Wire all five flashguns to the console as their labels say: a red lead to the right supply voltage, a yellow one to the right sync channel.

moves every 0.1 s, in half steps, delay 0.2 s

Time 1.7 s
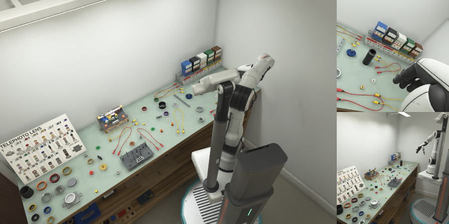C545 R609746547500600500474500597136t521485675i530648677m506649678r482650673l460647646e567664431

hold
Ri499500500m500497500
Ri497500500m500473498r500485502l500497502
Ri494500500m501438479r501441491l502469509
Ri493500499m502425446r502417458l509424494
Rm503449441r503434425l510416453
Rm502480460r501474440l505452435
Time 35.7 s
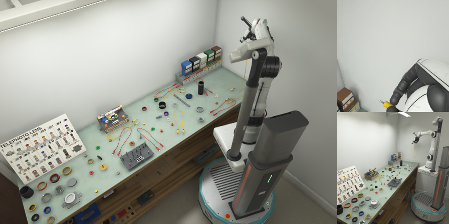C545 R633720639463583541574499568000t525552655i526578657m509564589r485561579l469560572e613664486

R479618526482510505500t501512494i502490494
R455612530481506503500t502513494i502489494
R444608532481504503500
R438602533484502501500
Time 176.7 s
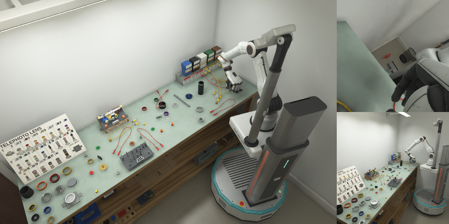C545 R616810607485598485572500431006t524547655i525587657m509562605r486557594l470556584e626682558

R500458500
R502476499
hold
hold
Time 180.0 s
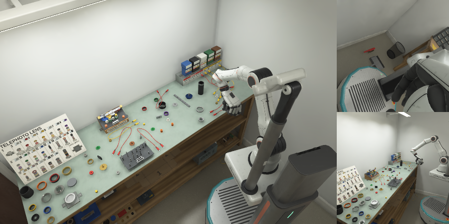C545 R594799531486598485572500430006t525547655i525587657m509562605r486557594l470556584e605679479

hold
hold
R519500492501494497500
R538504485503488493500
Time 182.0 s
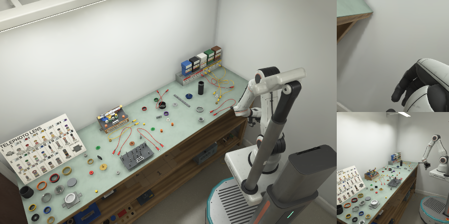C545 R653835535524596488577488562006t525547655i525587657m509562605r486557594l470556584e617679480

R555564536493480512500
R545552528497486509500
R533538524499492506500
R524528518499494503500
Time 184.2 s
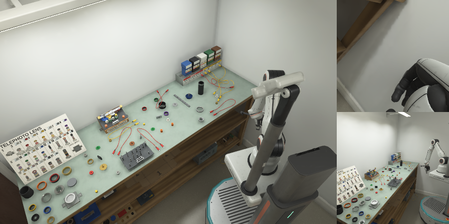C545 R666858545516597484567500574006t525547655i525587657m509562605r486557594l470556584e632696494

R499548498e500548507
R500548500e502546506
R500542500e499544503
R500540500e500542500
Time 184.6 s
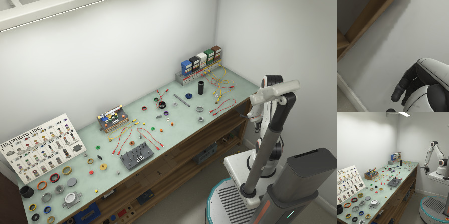C545 R666868545516597484567501574006t525547655i525587657m509562605r486557594l470556584e632706496

R499538498e499542498
R501538497e501540497
R502538499e500540500
R502540499e501540502
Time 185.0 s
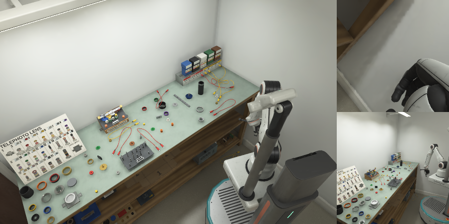C545 R666879545516597484567500574006t525547655i525587657m509562605r486557594l470556584e632715495

R500538500e500540500
R499540498e500542500
R499538498e499540498
R499540498e500542500
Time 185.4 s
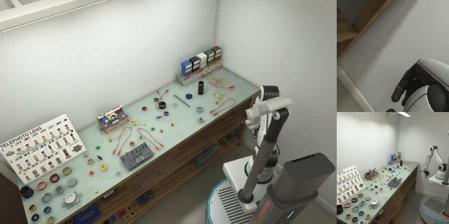C545 R666886545516597484567500574006t525547655i525587657m509562605r486557594l470556584e632724496

R500538500e500540500
R500538500e500540500
R502538499e499540498
R501540497e500542500
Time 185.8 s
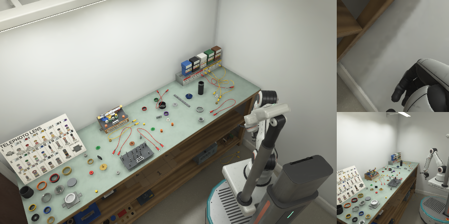C545 R666897545516597484567500574006t525547655i525587657m509562605r486557594l470556584e632733496

R499540498e500540500
R499540498e500540500
R500536500e499540498
R500540500e500542500
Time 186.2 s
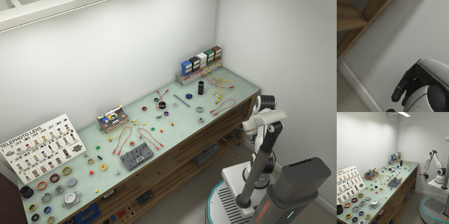C545 R666905545516597484567500574006t525547655i525587657m509562605r486557594l470556584e632742496

R500540500e500542500
R501540497e500542500
R501540497e500540500
R500538500e500538500
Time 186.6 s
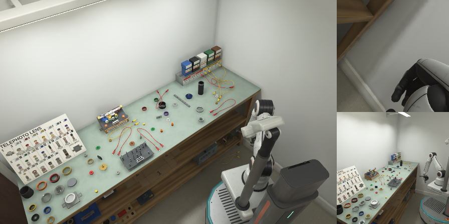C545 R666915545516597484567500574006t525547655i525587657m509562605r486557594l470556584e632752496

R500538500e500540500
R500540500e500542500
R499540498e500542500
R500540500e500542500
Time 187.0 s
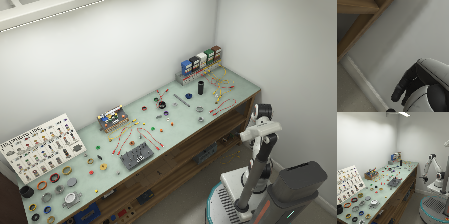C545 R666923545516597484567500574006t525547655i525587657m509562605r486557594l470556584e632761496

R500540500e500540500
R502538499e500540500
R501536497e499538498
R499538498e500540500
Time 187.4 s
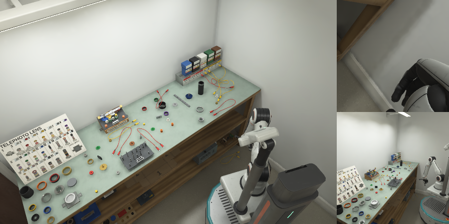C545 R666932545516597484567500574006t525547655i525587657m509562605r486557594l470556584e632770496

R500538500e500540500
R500540500e500540500
R500536500e499540498
R499538498e499540498
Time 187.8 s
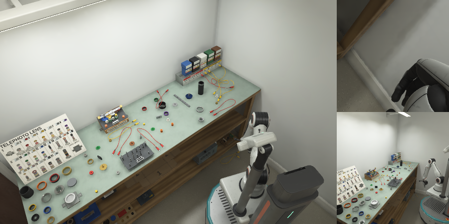C545 R666941545516597484567500574006t525547655i525587657m509562605r486557594l470556584e632778496

R499536498e501538497
R500532500e499534496
R500524500e500528493
R500518500e499522496
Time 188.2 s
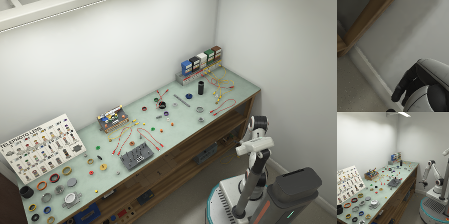C545 R666949545516597485567500574006t525547655i525587657m509562605r486557594l470556584e632787495

R500512500e499514498
R500506500
hold
hold
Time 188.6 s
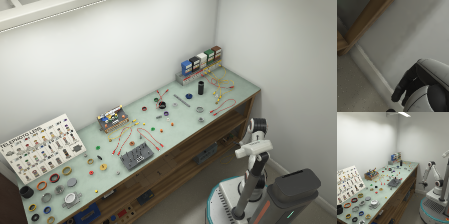C545 R666952545516597485567500574006t525547655i525587657m509562605r486557594l470556584e632790494

hold
R500516507
R499536520498498501500
R498552530498496501500
R498560537498494501500
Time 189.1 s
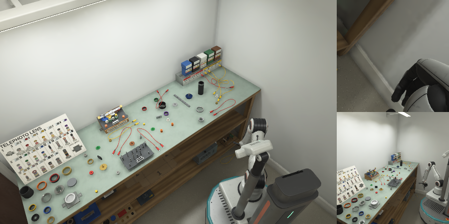C545 R666954546516597484567501574006t525547655i525587657m509562605r486557594l470556584e632793497

R497578547498490501500
R497590554501488502500
R497596557503488501500
R496596560504488502500
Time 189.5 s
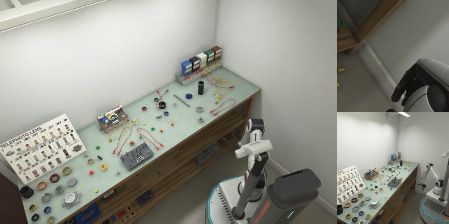C545 R666970555516597483563503578006t525547655i525587657m509562605r486557594l470556584e634809509

R496598560506488501500
R495596558506488501500
R490594554508488502500
R490588550510490501500
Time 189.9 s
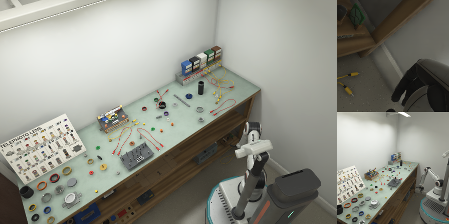C545 R665994570516597485555504584006t525547655i525587657m509562605r486557594l470556584e636831517

R489578541507492500500
R486560530507492500500
R487546523
R489534517
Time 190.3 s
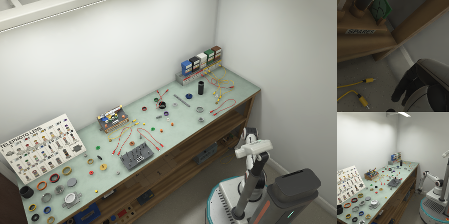C545 R663999579517598489549502587006t525547655i525587657m509562605r486557594l470556584e635850520

R495518511
hold
hold
hold
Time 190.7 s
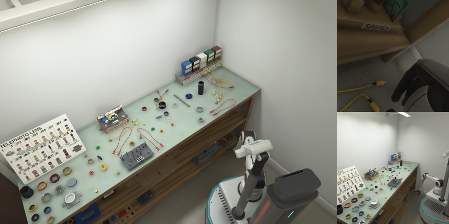C545 R662999581517598490548500588006t525547655i525587657m509562605r486557594l470556584e634856520

R487530506500504500500
R474560512500508500500
R477556508500506500500
R488530508
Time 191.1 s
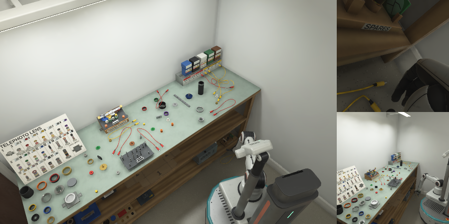C545 R660999582516598490550501587006t525547655i525587657m509562605r486557594l470556584e632863520

R494514506
R497510502
hold
hold
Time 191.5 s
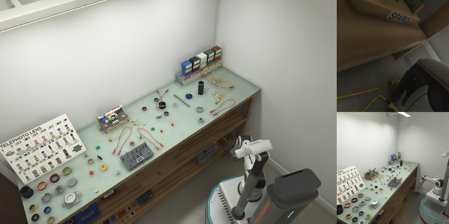C545 R658999584516598490552500586006t524546655i525586656m509562605r486557594l470556584e630869519

R499504498500500500500
hold
Rt501501500i500501502
hold
R499502498t501503500i500499502
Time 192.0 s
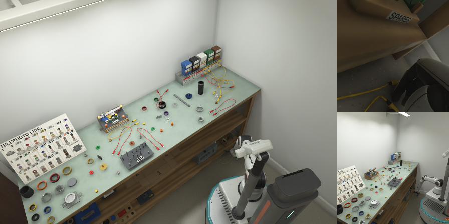C545 R658999584516598490552500585005t524547655i525585656m509562605r486557594l470556584e630869519

R498500497t500505500i500496501
Ri500496501
Rt500504500i501495500
Rt500503500i501495500
Rt500503500i501495500
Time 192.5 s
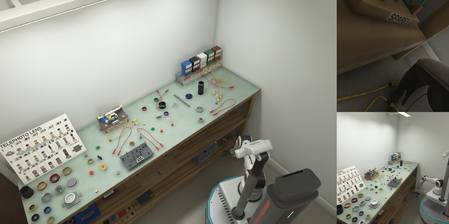C545 R657999584516598490552500585000t524551655i526582657m509562605r486557594l470556584e630869519

Rt500501499i500498499
R499502496t501505497i501495497m500500497r500500497l501500498
Rt501509495i501491495m500499495r500500496l501501496
Rt501510495i501491495m500500495r500500496
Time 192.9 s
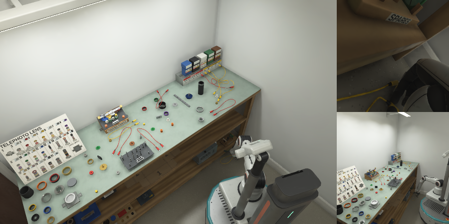C545 R657999584516598490552500585000t524553655i526580656m509562603r486557592l470556583e630869519

R499500498t502511495i502490496m500500495r500500496l501501496
Rt502509495i502491496m500500496r500500496l501501497
Rt501508496i501492497m500500496r500500496l500501497
R500502500t501509496i501491496m500500496r500501496l500500497
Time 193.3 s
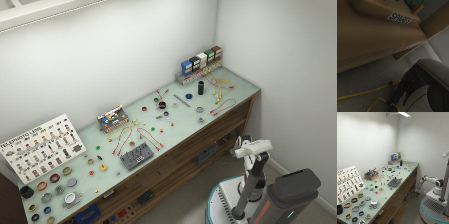C545 R657999584516598490552500585000t524553654i527579656m509562597r486557587l470557578e630869519

Rt502510495m500500496r500501496l500501497
Rm500500496r499501496l500501497
Rm500501496r499501497l500501497
Rr499502498
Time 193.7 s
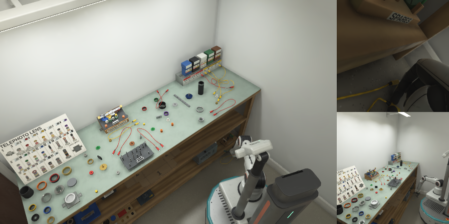C545 R657999584516598490552500586000t524553654i526579656m509562592r486558582l469559574e630869519

Rm500502498r500502498
hold
Rr500502499
R501498497
R503480493
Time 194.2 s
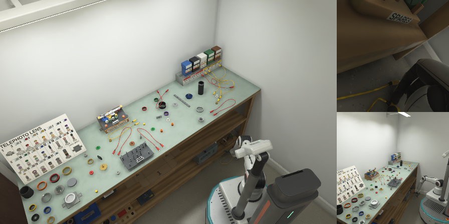C545 R657999584516598490552500586000t524553654i526579656m509564589r486561580l469559572e630869519

R507458488t502509496i502492497
R512434482499500498500t501508496i501493497
R516422470495502496500t501509496i501492496
R519408459492502491500t502510495
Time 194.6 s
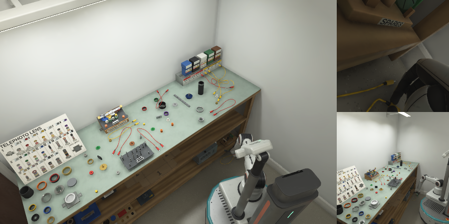C545 R659999580517598490552500586000t524553654i526579656m509564589r486561580l469559572e631859520

R522398450490500488500t502511495i502491495
R523394444487500487500
R524396441486502485500
R520396439485500484500
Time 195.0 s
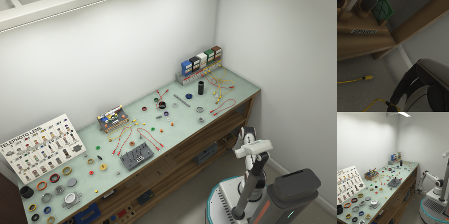C545 R664996569526595484552501585000t524553654i526579656m509564589r486561580l469559572e631837519

R513396439485498481500
R500394442485496481500
R489394443484494479500
R476394442484492479500
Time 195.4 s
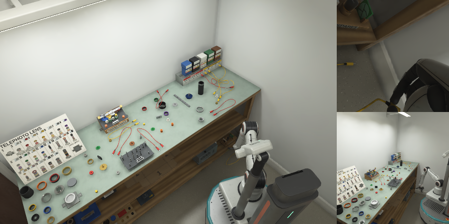C545 R666976557536590477550501586000t524553654i526579656m509564589r486561580l469559572e628816513

R464398445484488479500
R453402450484484479500
R442406452484482479500
R434410455484480479500
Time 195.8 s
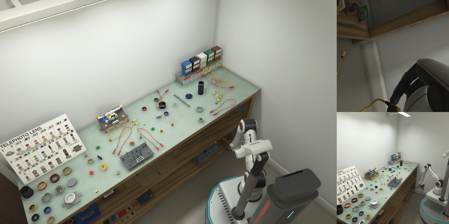C545 R659953545552581474542502591000t524553654i526579656m509564589r486561580l469559572e618797501

R427412455484478479500
R425414456485478481500
R428416459488480482500
R438426464489484483500
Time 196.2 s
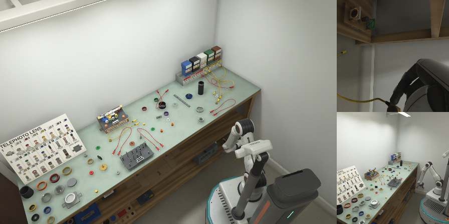C545 R645933536568570478526506596000t524553654i526579656m509564589r486561580l469559572e606784486

R451438472492488488500
R464450481495492492500
R475462488497494495500
R482472490498496497500
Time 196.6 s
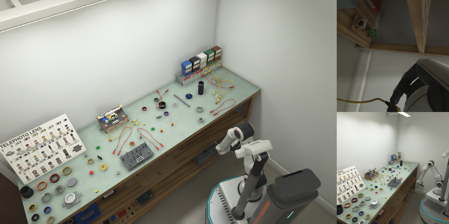C545 R634918530577562483516507598000t524554654i526579656m509564589r486561580l469559572e601777473

R486476493
R488478493499500498500t502509495i501492495
R489478495499498498500t502508496i501493496
R489478495t502505498i501496498r499501499l500501499
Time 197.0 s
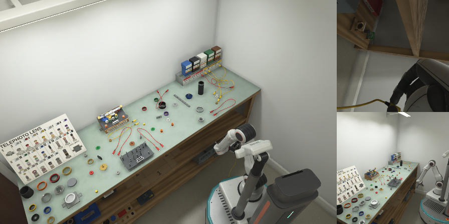C545 R630912528578560485513508599000t525554654i526579656m509564589r486561580l469559572e602774467

R491478494t502504498i501497499
R491476494499500498500t501504498
R491476497501498497500
R491478497i500496498
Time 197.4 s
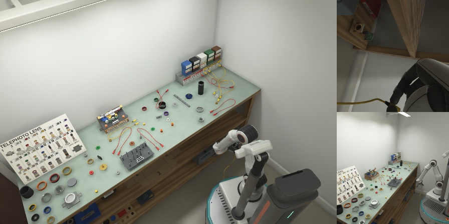C545 R628907527579559486512508599000t525553654i526579657m509564589r485562579l469560572e603772463

R492478496
R492476496501500502500
R493478497
R496486498l501499501
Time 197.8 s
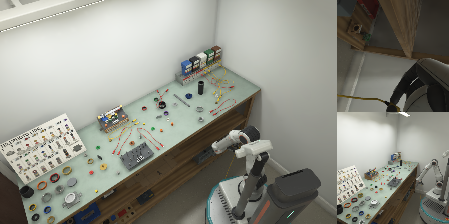C545 R626903527579559487512507599000t525553654i526579657m509564589r485562579l468560572e605770458

Rt500506497i501495497
Rt500507496i501494496
R501498502t500509496i501493496
Rt501510495i502492496
